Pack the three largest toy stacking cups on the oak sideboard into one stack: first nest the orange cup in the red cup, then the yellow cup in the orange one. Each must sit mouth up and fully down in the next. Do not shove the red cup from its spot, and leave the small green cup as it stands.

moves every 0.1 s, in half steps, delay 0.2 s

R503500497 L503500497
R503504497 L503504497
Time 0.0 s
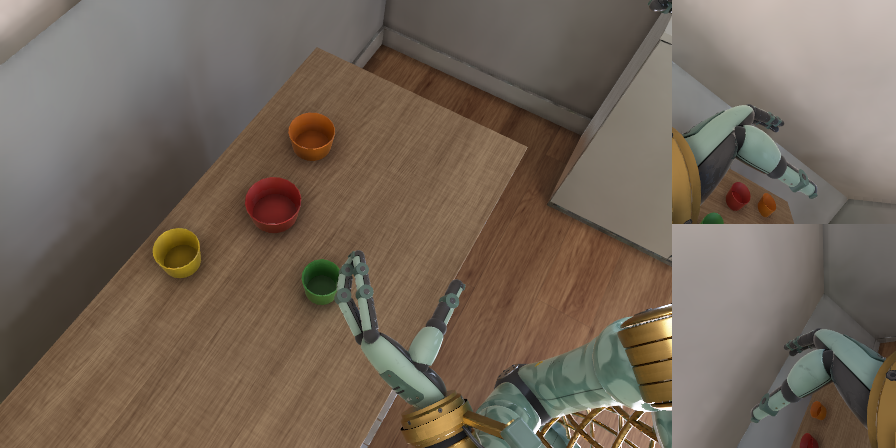C562 R584596356401485508506510599081t513490603i518589604m503590605e668575343 L519625304521487597596520481081t513510603i518411604m503411605e561673287

R504514499e499516501 L504514499e499514501
R504530499e500532500 L503528500e499532501
R504542499e499542501 L503540500e500540500
R501550499e492546506 L503550497e506542506
R501550499e492546506 L503550497e506542506
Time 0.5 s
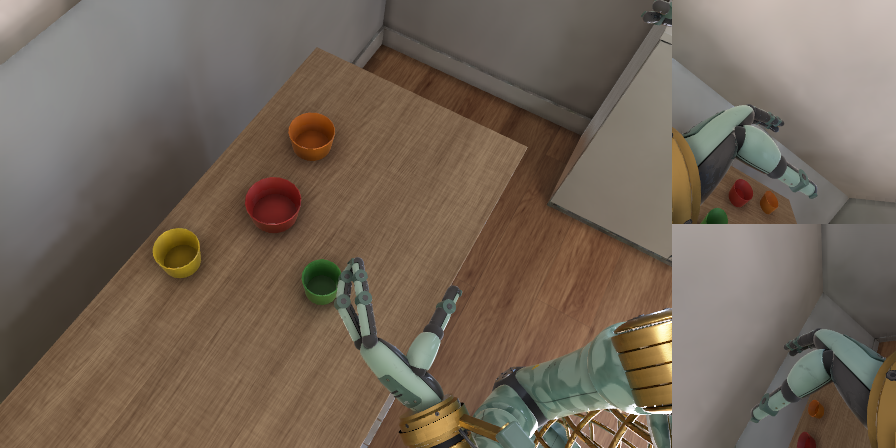C562 R584604356401486508506511599081t513490603i518589604m503590605e668581343 L519633304521487597596520481081t513510603i518411604m503411605e561679287

R503542497e497542503 L501542499e501540501
R506538497e500540500 L503536497e499540499
R504536499e500538500 L503536497e497540500
R503538497e497540500 L504538499e499540501
R503540497e497540500 L504540499e500540503
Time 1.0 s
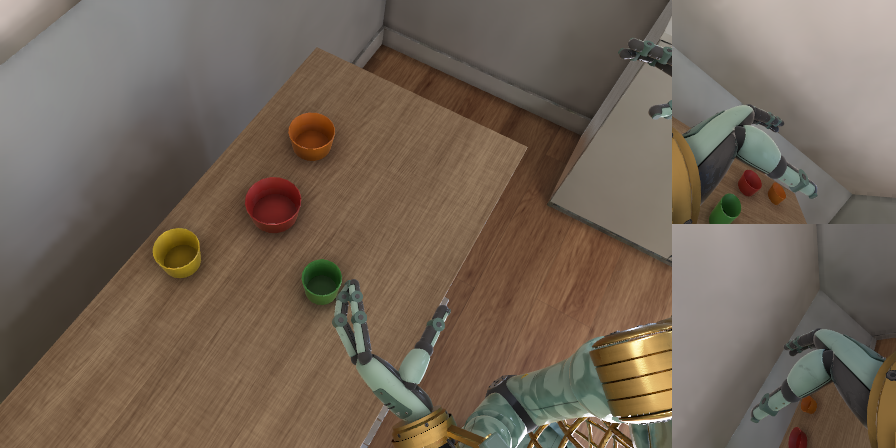C562 R584615356401486508506511599081t513490603i518589604m503590605e667592344 L519644304521487597596520481081t513510603i518411604m503411605e562690288

R501540499e499540501 L501538499e499540501
R503538500e500540500 L501538499e499540501
R504532499e503538497 L504532499e496540499
R503520497e507530496 L504520499e491532497
R503506497e503514497 L503506497
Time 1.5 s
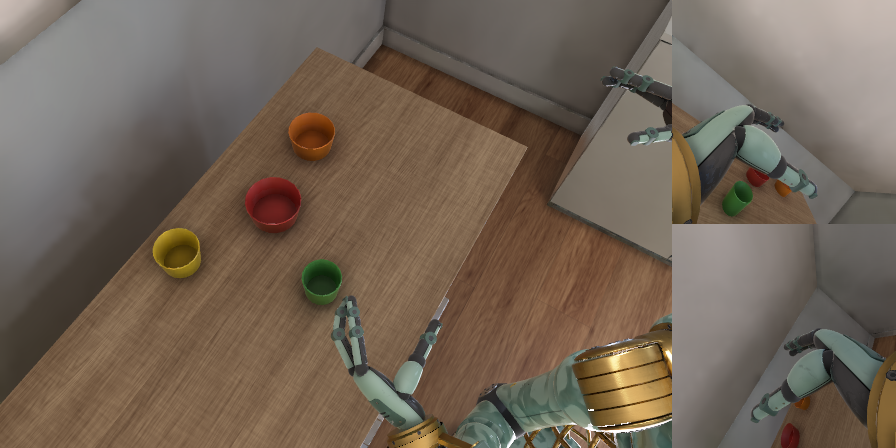C562 R584625356401486508506511599081t513490603i518589604m503590605e668603343 L519654304521487597596520481081t513510603i518411604m503411605e562701288

hold
hold
hold
hold
Lm500503500
Li498500500m500520498
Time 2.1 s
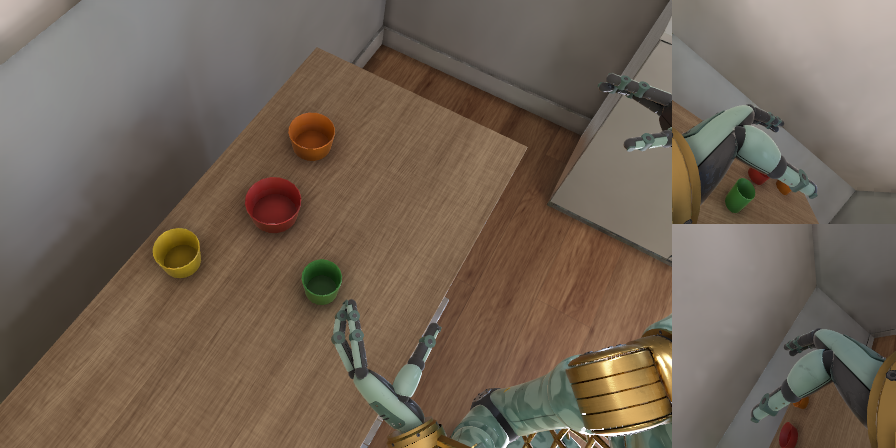C562 R584626356401486508506511599081t513490603i518589604m503590605e668605343 L519655304521487597596520481081t513510603i518411604m503411605e561703287

Li496500500m500543483
Li496500500m501547463
Li497500500m502530463
Lm501511477
hold
Lm500501495
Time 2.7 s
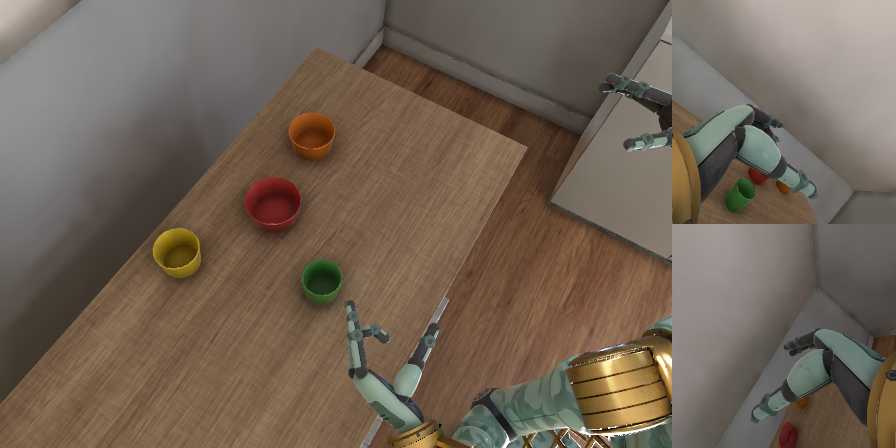C562 R584626356401486508506511599081t513490603i518589604m503590605e668605343 L519655304521487597596520481061t513511603i513411604m505463567e561703287

hold
Le518506476
Le540508444
Le547504428
Le545498427
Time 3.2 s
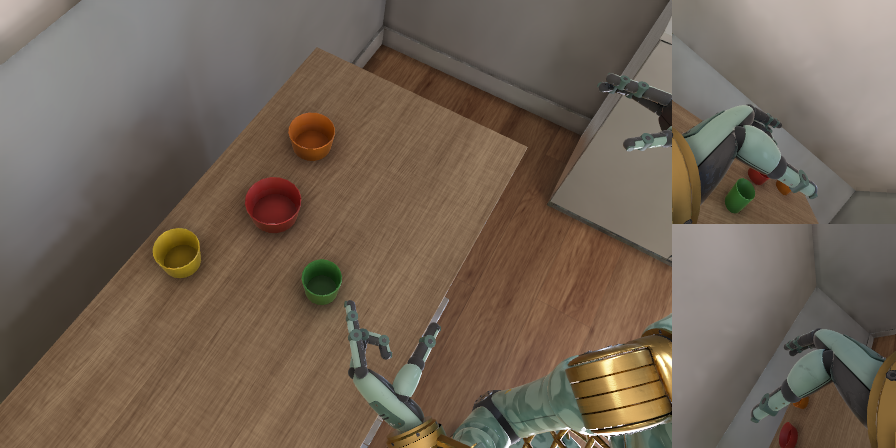C562 R584626356401486508506511599081t513490603i518589604m503590605e668605343 L519655304521487597596520481061t513511603i513411604m505463562e565704281

Le541490426
L503500500e537482427
Le531474427
Le527468429
Le521464435
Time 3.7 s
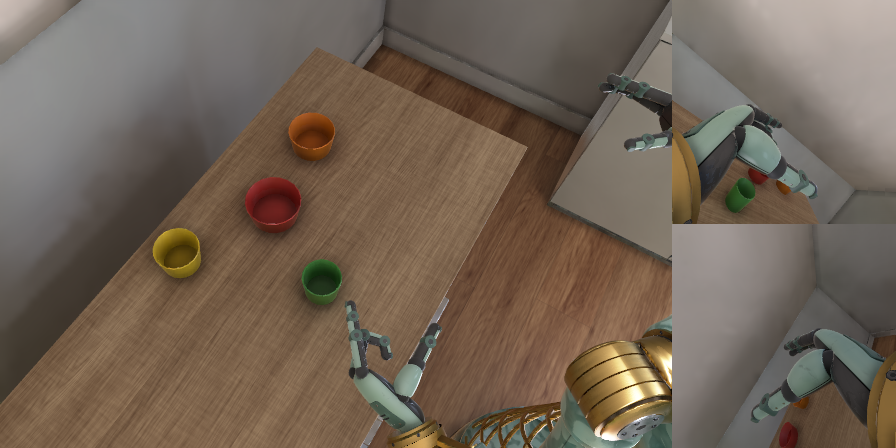C562 R584626356401486508506510599081t513490603i518589604m503590605e668605343 L519655304521487597596520481061t513511603i513411604m505464562e576700260

Le517460439
Le512456442
Le506454448
Le503454453
Le501454459
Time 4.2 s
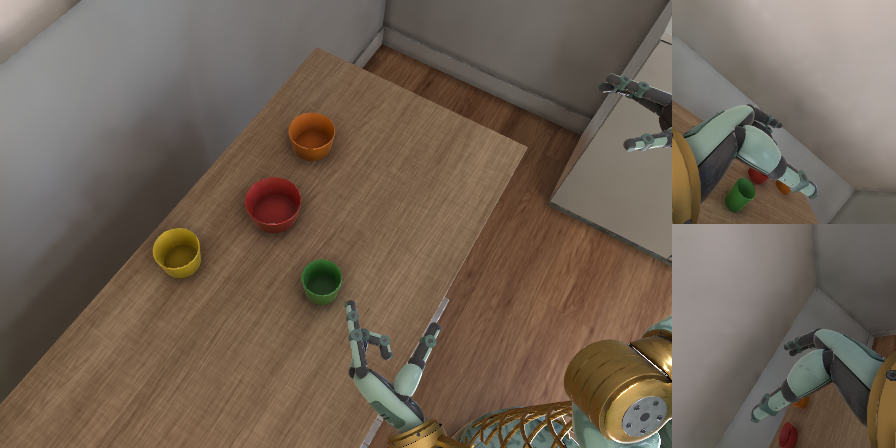C562 R584626356401486508506511599081t513490603i518589604m503590605e668605343 L519655304521487597596520481061t513511603i513411604m505464562e580689243

Le498456465
Le495458470
L499504513499498501500
L491512541494494503500
L484518568492492506500
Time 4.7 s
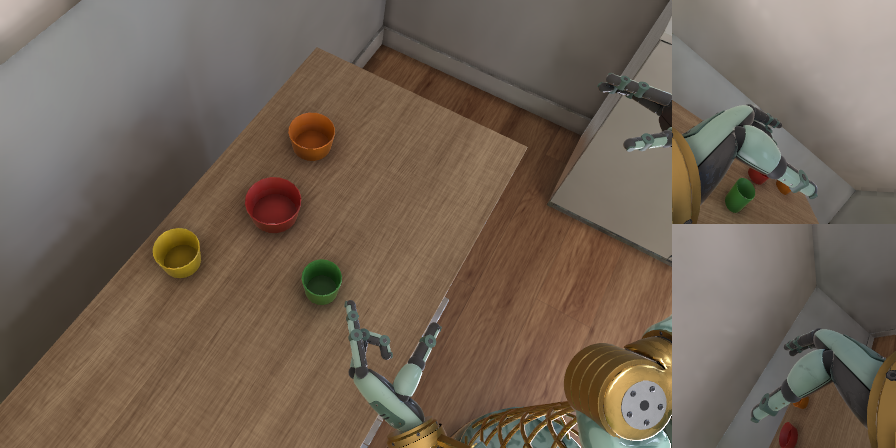C562 R584626356401486508506510599081t513490603i518589604m503590605e668605343 L519655305521487597596520482061t513511603i513411604m505464562e579678234

L480524587492488509500
L479528594492486511500
L480528595495484514500
L479526597496484513500
L479526597495484511500
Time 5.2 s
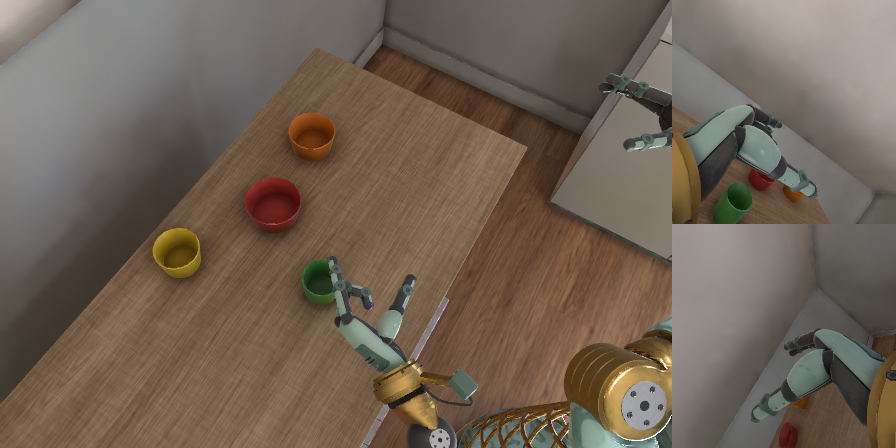C562 R584626356401486508506511599081t513490603i518589604m503590605e668605343 L513662326512495599596526490061t513511603i513411604m505464562e560682239

L483522578494484509500e443528567
L488514550494488506500e485538558
L491510530494492503500e519550558
L495508526496494501500e538558567
L498506528497496500500e541554576
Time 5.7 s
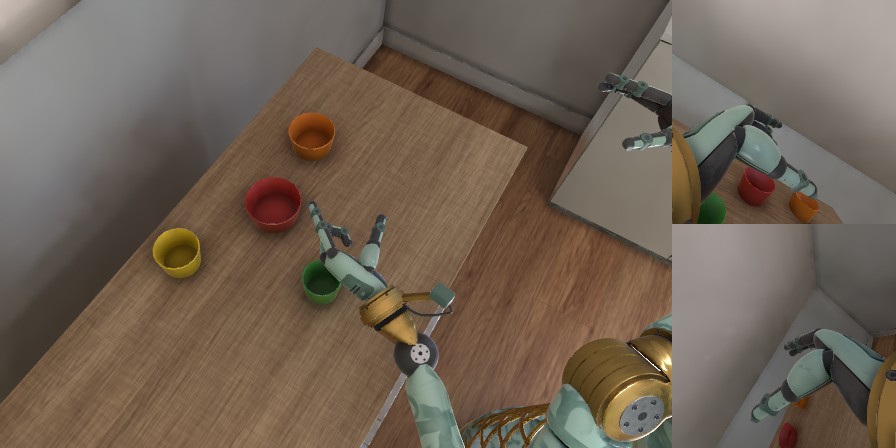C562 R584626356401486508506511599081t513490603i518589604m503590605e669605343 L507669347499500600594533501061t513511603i513411604m505464562e551692256

L496504530496496501500e534540574
L494508535494494500500e528530574
L487516557487490496500e534526608
L483522578477486492500e539514641
L484520582473486488500e531494635
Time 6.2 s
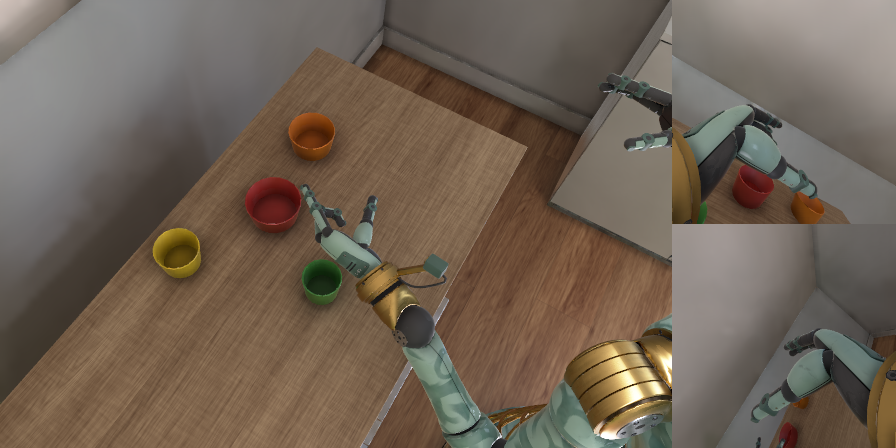C562 R584626356401486508506511599081t513490603i518589604m503590605e668605343 L505671357493504600594532505061t513511603i513411604m505464562e561703280

L486518572471488484500e520478617
L487516560470488482500e519466607
L487516551470488482500e520456600
L489518545470490482500e516448590
L489518543469492481500e508444578
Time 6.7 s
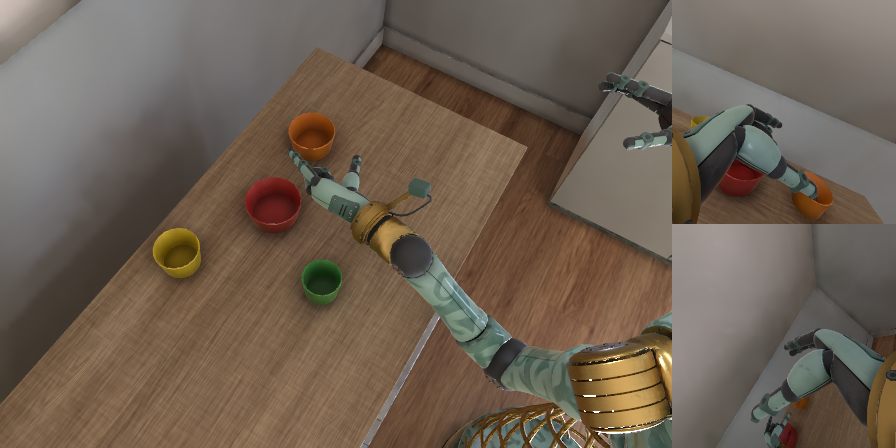C562 R584626356401486508506511599081t513490603i518589604m503590605e668605343 L500678378485530594597521509061t513511603i513411604m505464562e568697312

L491520538469492481500e503440569
L492520537469492481500e498438559
L495522534471492481500e492436551
L496522527473494482500e488442538
L500512514483496489500e488464521
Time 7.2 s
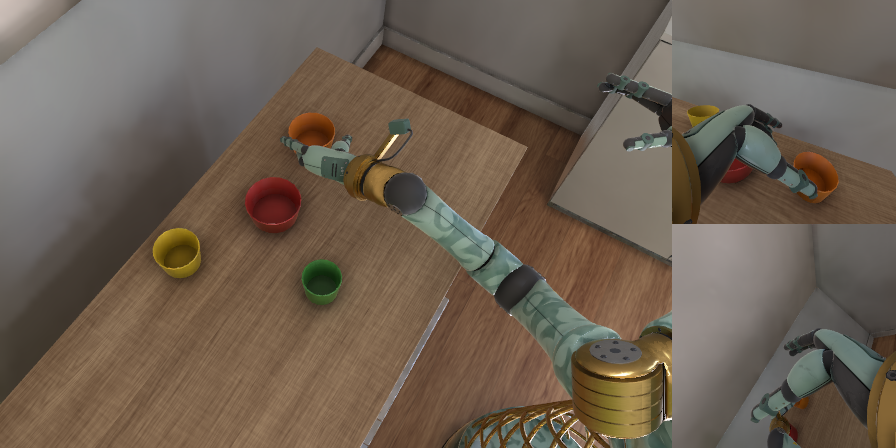C562 R584626356401486508506511599081t513490603i518589604m503590605e668605342 L497685390487559580599505512061t513511603i513411604m505464562e569681329

Le494486509
L503498497
hold
L503502500
L502520516e496490504
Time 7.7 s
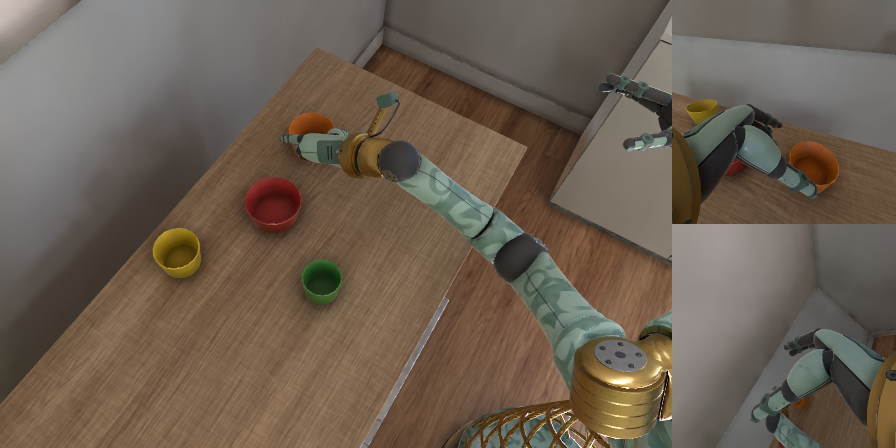C562 R584626356401486508506510599081t513490603i518589604m503590605e668605342 L497687393490567573599500514061t513511603i513411604m505464562e568676332

L501536531e492480509
L501540537e483478509
L498536534e473480505
L498528526
L502518516
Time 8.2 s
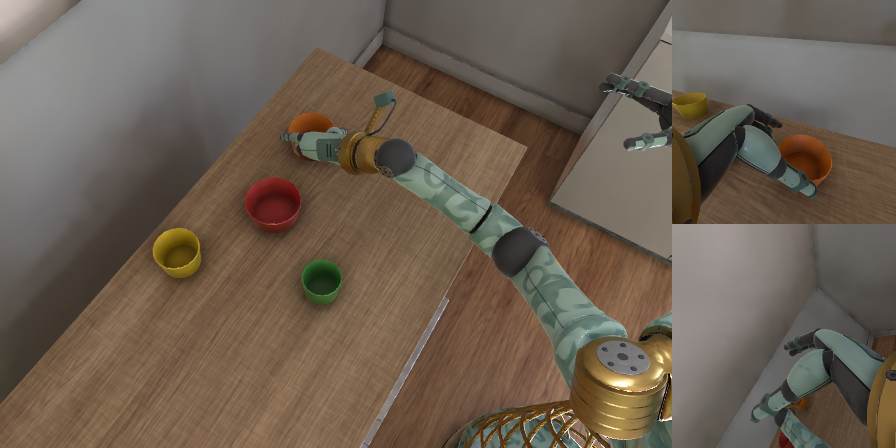C562 R584626356401486508506511599081t513490603i518589604m503590605e668605343 L496696401490567573599500514061t513511603i513411604m505464562e565672334

L503508506
hold
hold
hold
hold
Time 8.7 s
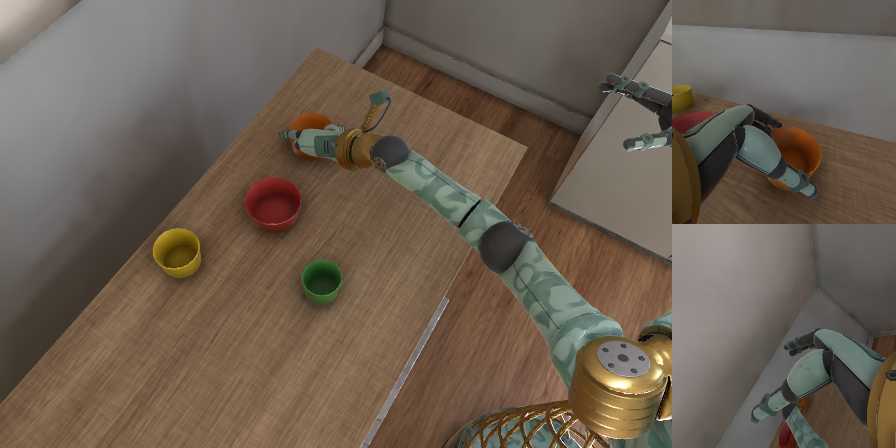C562 R584626356401486508506511599081t513490603i518589604m503590605e668605342 L496699404490567573599500514061t513511603i513411604m505464562e562671334

L504498493
L507496490
hold
hold
hold
Lt500498501i500502501
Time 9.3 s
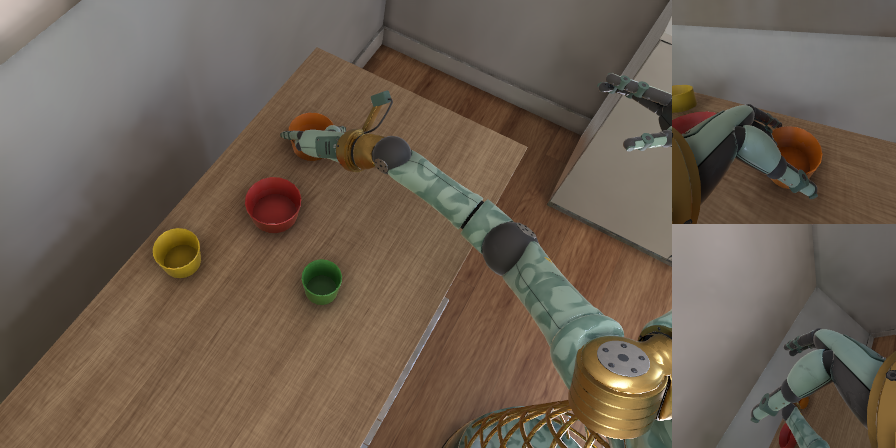C562 R584626356401486508506511599081t513490603i518589604m503590605e668605342 L496699403490567573599500514061t513511603i513411604m505464562e563671334

Lt500495501i500504501
hold
Lt500495501i500505501
Lt500499501i499500500
Lt500494502i500504501
Lt500485503i500512502m501500497
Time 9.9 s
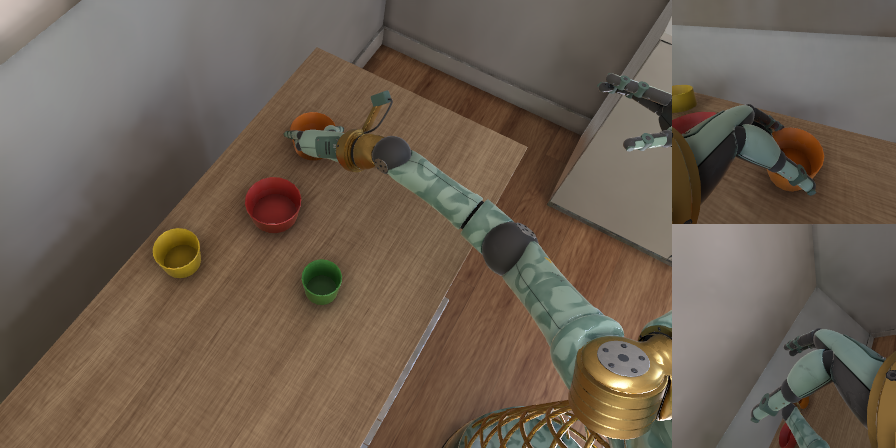C562 R584626356401486508506511599081t513490603i518589604m503590605e668605342 L496699403489567573599500514054t513507604i513418606m505464562e563671334

Lt500479503i501520502
Li501520502
Lt499481502i500521501m500500497
Li500520501
Lt499480502m500500497
Li501519501m500500497
L504496496
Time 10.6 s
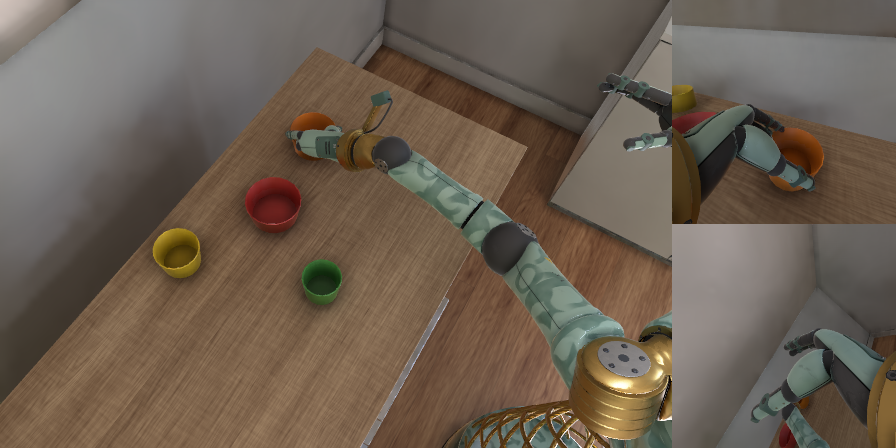C562 R584626356401486508506511599081t513490603i518589604m503590605e668605342 L496699403490567573599500514050t513504605i513420606m506463557e563671334

L504484496
L503468494m500500498
L501448487500496500500
L498432479499490501500
L488440452500486503500
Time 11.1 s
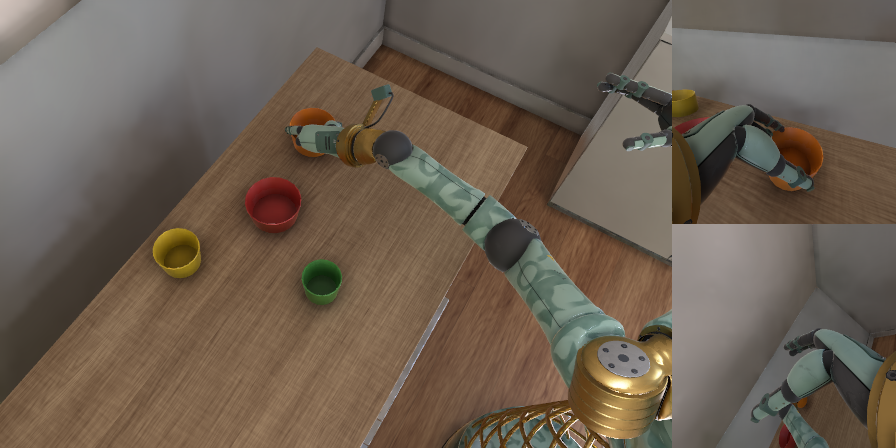C562 R584626356401486508506511599081t513490603i518589604m503590605e668605342 L496690402488567573599500517050t512504605i513420606m506463554e565669335

L475460423501484501500t501480502m500499499
L466480406500484500500
L461498402499484499500
L464504410500486500500
L470506421499488501500
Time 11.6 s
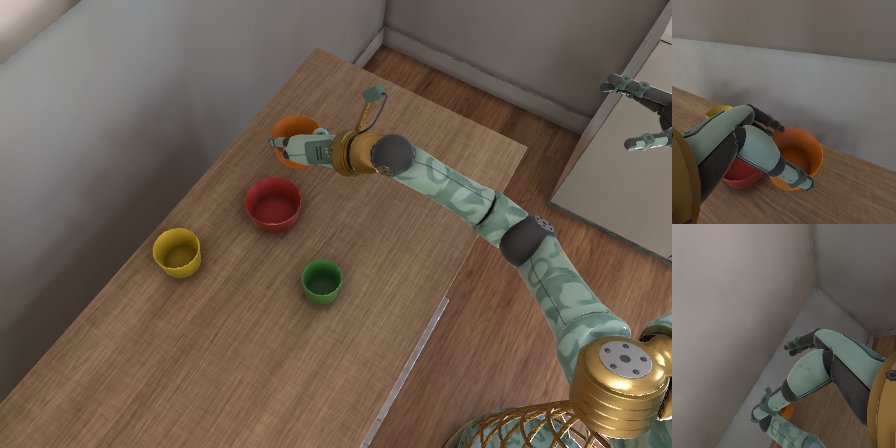C562 R584626356401486508506510599081t513490603i518589604m503590605e668605342 L488683383478567571596500529050t512504605i513420606m506462553e568670335

L478508437499488501500
L485510452500490500500
L492508473
L498502490
hold
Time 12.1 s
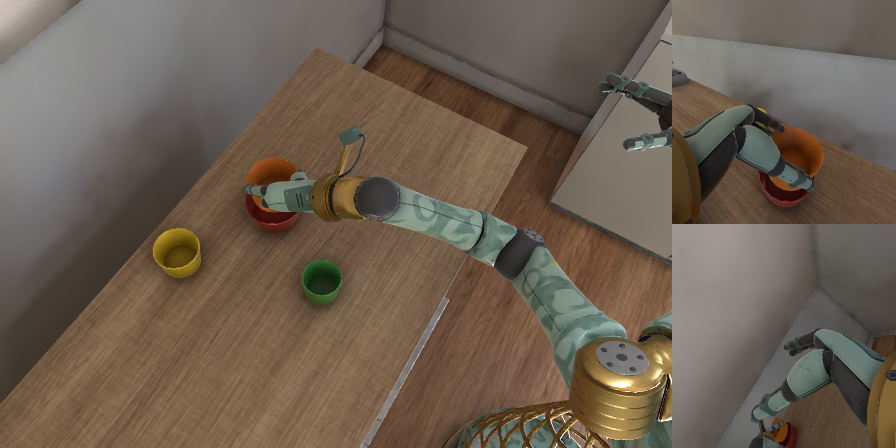C562 R584626356401486508506511599081t513490603i518589604m503590605e668605343 L481685368472567569593500537050t512504605i513420606m506462553e567674333

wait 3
L503500500
Lt502481502
hold
hold
L500518497
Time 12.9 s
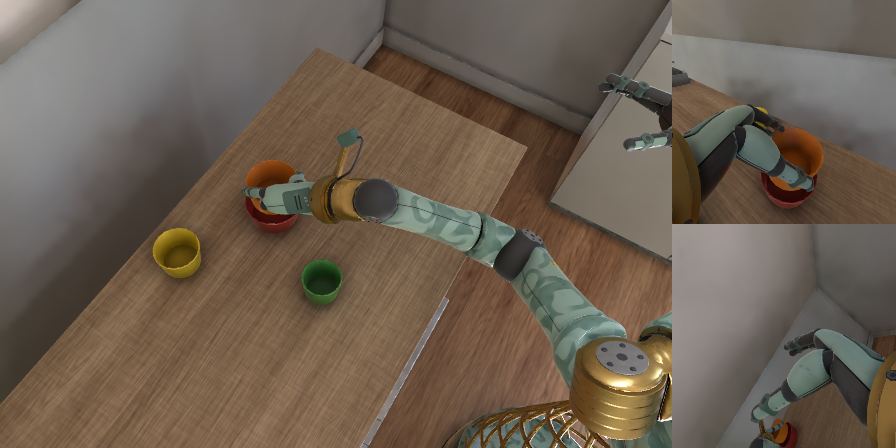C562 R584626356401486508506511599081t513490603i518589604m503590605e668605343 L481685368472567569593500537050t513504605i513420606m506462553e567674333

L500538497
L500542497
L500536497
L503528497
L503520497
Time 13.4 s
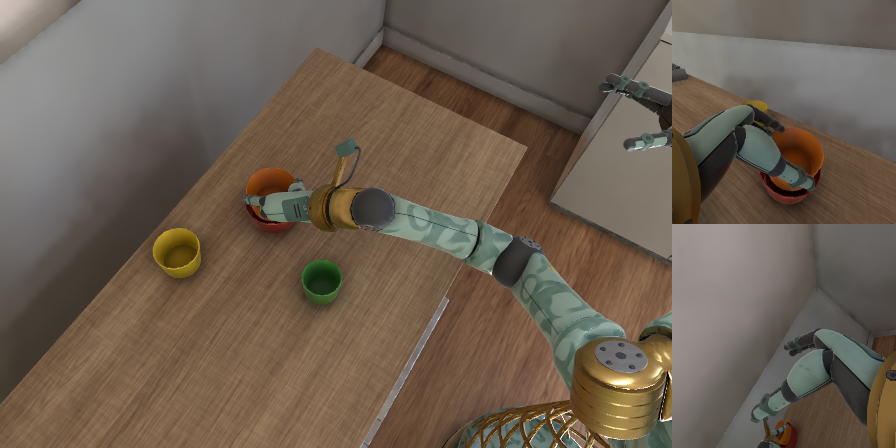C562 R584626356401486508506511599081t513490603i518589604m503590605e668605343 L481693368472567569593500537050t513504605i513420606m506462553e567678331

L503510497
hold
hold
Lt500485502i500514501
L503500497t500495501i500505501
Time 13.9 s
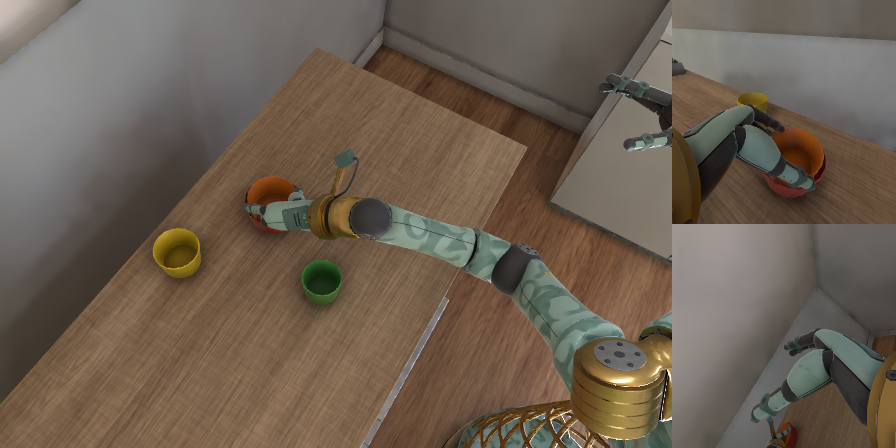C562 R584626356401486508506511599081t513490603i518589604m503590605e668605343 L481697368472567569593500537051t513504605i513420606m506462553e567679330

Lt500501500i500499500
Lt500502500i500498500
Lt500503499i500498499
Li500498499
hold
L503488500i500497499
L501474499i500496499e494492503
